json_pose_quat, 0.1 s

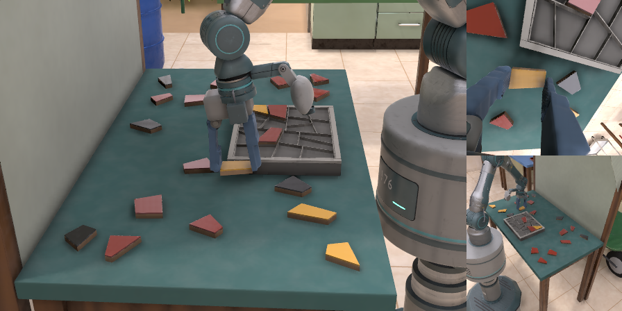R 496 15 56, -16 8 -98, -89 43 18, 57. Base. Camera 870 1006 604, -29 -85 -45, -94 33 -2
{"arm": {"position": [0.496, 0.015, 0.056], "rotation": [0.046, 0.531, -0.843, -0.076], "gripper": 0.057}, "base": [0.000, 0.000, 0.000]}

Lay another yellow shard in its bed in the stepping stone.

{"arm": {"position": [0.448, -0.027, 0.075], "rotation": [0.051, 0.680, -0.729, -0.057], "gripper": 0.052}}
